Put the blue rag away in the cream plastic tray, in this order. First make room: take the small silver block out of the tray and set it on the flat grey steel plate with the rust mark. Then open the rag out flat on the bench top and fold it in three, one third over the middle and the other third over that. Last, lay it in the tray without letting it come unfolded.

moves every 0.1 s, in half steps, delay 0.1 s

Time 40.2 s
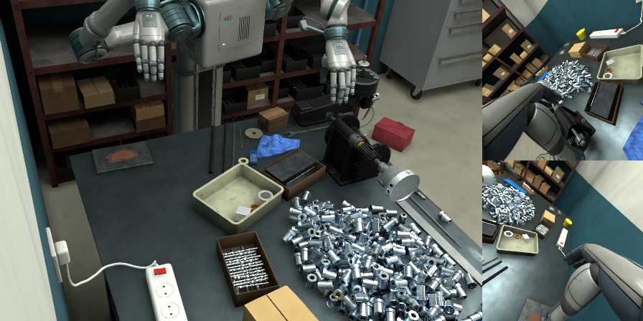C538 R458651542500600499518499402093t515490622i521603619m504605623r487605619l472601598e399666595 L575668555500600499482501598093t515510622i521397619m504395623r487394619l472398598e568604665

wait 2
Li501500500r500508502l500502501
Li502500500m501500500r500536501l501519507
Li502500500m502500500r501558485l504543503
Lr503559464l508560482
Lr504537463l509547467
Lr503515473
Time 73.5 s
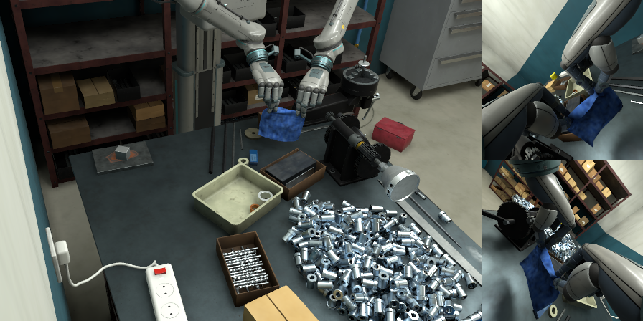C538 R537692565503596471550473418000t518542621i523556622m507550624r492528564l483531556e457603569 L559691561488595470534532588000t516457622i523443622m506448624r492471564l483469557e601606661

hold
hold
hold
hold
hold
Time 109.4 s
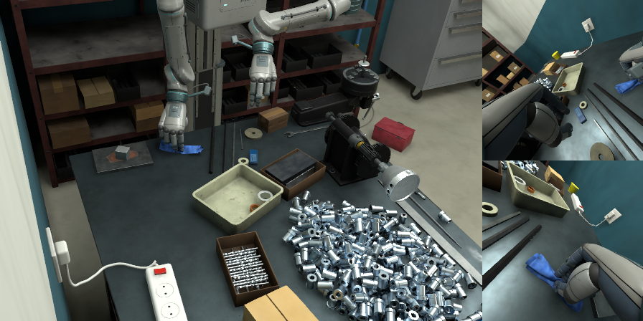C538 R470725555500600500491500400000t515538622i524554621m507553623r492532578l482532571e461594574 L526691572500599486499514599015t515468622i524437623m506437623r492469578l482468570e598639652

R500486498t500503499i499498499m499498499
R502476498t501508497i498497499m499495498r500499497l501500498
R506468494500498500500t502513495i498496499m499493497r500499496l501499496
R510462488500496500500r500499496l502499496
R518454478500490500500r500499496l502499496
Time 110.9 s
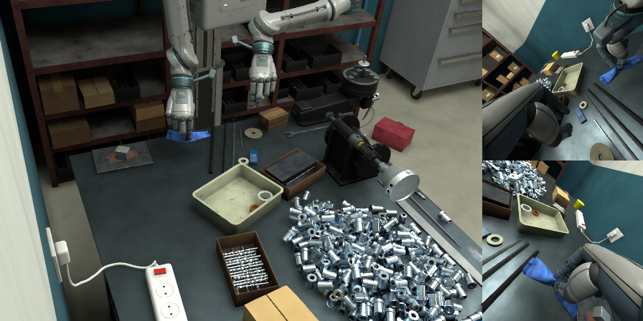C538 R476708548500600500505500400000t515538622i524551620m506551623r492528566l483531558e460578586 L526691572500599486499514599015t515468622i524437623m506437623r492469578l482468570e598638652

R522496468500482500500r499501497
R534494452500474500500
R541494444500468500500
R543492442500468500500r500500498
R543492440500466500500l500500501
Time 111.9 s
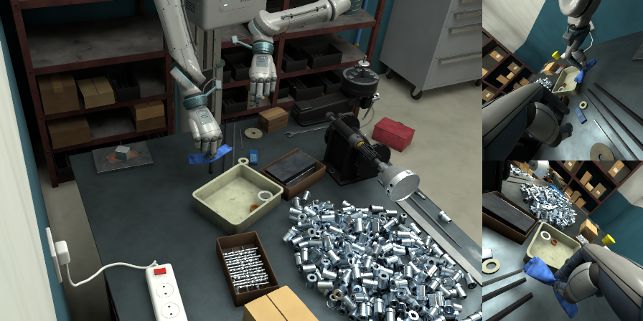C538 R496705521500600500555500416000t515538622i524551620m506551623r492529564l483531557e452586579 L526691572500599486499514599015t515468622i524437623m506437623r492469578l482468570e598638652

R545502438500468498500
R545504434500470498500
R545508436498470500500
R539508444498474500500
R530506456500480498500
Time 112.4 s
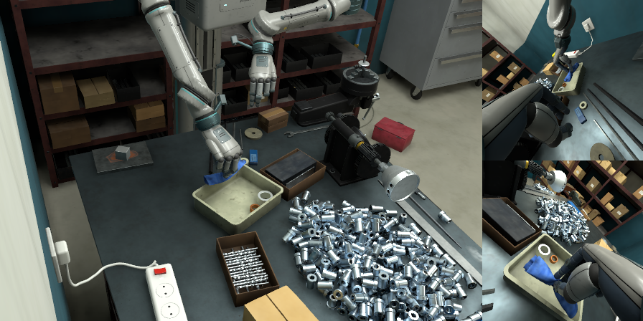C538 R508706504499600500577501436000t515538622i524551620m506551623r492529564l483531557e447602571 L526691572500599486499514599015t515468622i524437623m506437623r492469578l482468570e598638652

R518504476500490498500
R506502492
hold
hold
hold
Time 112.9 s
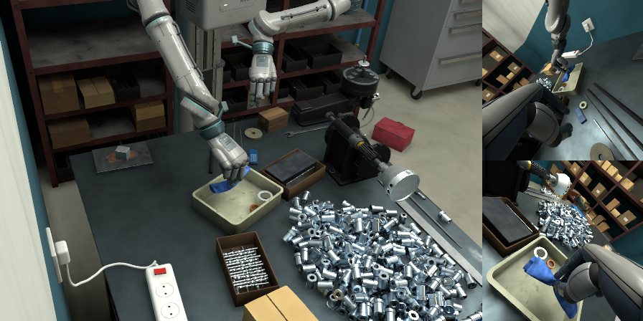C538 R511707500500600500581500441000t515538622i524551620m506551623r492529564l483531557e448610568 L526691572500599486499514599015t515468622i524437623m506437623r492469578l482468570e598638652

hold
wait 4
R500524500
R502546500
R502558500
R502556498
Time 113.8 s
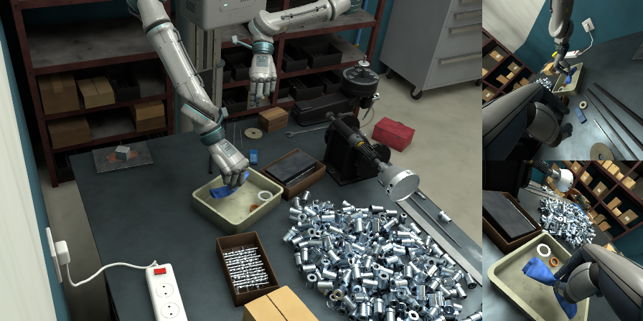C538 R512715500500600500581500441000t515538622i524551620m506551623r492529564l483531557e449615567 L526691572500599486499514599015t515468622i524437623m506437623r492469578l482468570e598638652

R500546500
R500530500
R500524500
R500520502
R498512500
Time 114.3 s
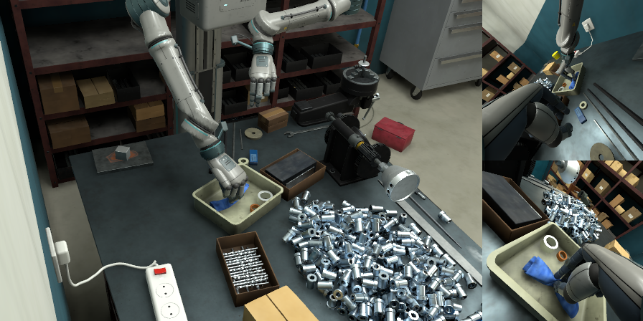C538 R512724500500600500581500441000t515538622i524551620m506551623r492529564l483531557e450622566 L526691572500599486499514599015t515468622i524437623m506437623r492469578l482468570e598638652

R500504500
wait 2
R500502500
hold
Rt501511496i499497499m500496498r500500499
Rt501504498i500503501m500503499r500500503l501500505
Rt500494499i500512502m500512500r499501507l500501511
Rt500489500i500515502m500516500r499502512l500501508
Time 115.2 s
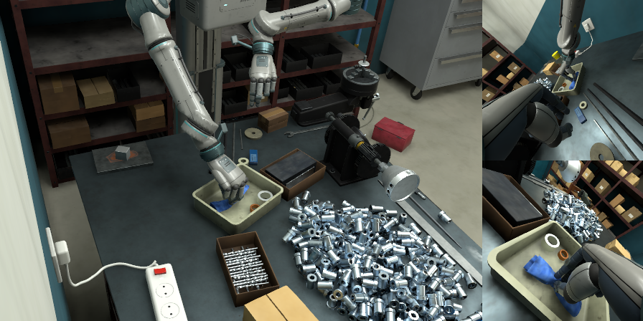C538 R512724500500600500581500441000t515539622i524552620m506552623r492529565l483531558e450623565 L526691572500599486499514599015t515468622i524437623m506437623r492469578l482468570e598638652

Rt500487501i500513502r499502509
Rt500490501i500506500m500508500r500502505l500501502
Rt500493501r500501502l500501505
Rm500501500
Rm500499500
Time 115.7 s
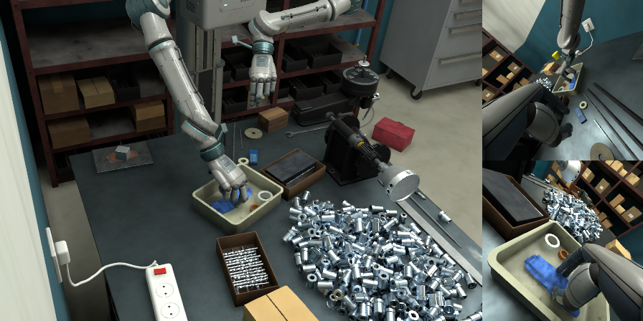C538 R512724500500600500581500441027t515526622i524567623m506569623r492531577l482532567e450623565 L526691572500599486499514599015t515468622i524437623m506437623r492469578l482468570e598638652

Rl500500502
hold
Rt500499500
hold
R500500500t499500500
R500494500t500501500
R500486500
R502474498t500502500
R500462500
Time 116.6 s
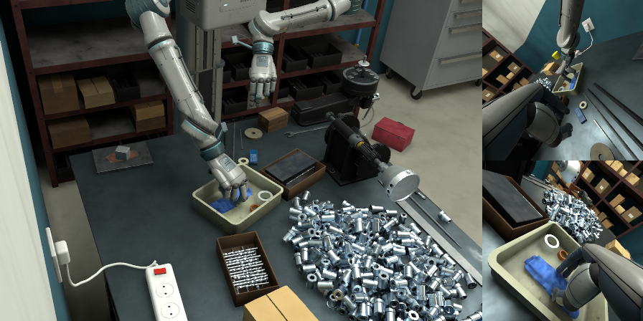C538 R512723500500600500581500441027t515526622i524568623m506568622r491531578l482532570e450622566 L526691572500599486499514599015t515468622i524437623m506437623r492469578l482468570e598638652

R500446502
R494436502
R484432506
R468436510
R454434514
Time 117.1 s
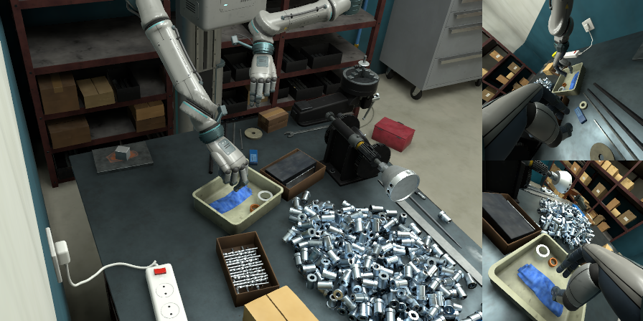C538 R510709501500600500581500441025t515527622i524568623m506568622r491531578l482532570e447610568 L526691572500599486499514599015t515468622i524437623m506437623r492469578l482468570e598638652

R450440518
R458454516502498500500
R470468510
R486486504
hold
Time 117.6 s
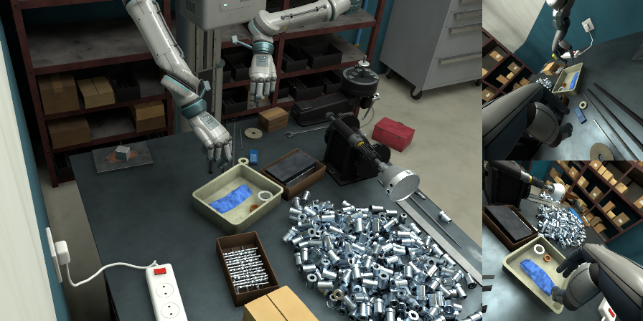C538 R499694504500600500581500442025t515527622i524568623m506568622r491531578l482532570e435600574 L526691572500599486499514599015t515468622i524437623m506437623r492469578l482468570e598639652

hold
hold
hold
hold
hold
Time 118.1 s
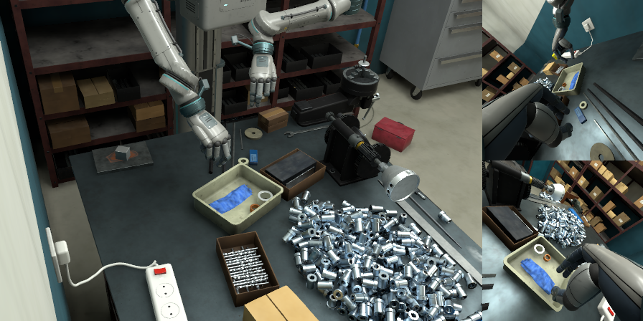C538 R499694504500600500581500442025t515527622i524568623m506568622r491531578l482532570e435600575 L526691572500599486499514599015t515468622i524437623m506437623r492469578l482468570e598638652

hold
hold
hold
hold
hold
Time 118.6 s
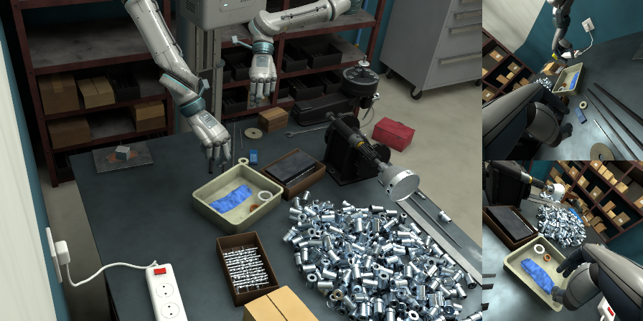C538 R499694504500600500581500442025t515527622i524568623m506568622r491531578l482532570e435600575 L526691572500599486499514599015t515468622i524437623m506437623r492469578l482468570e598638652

done
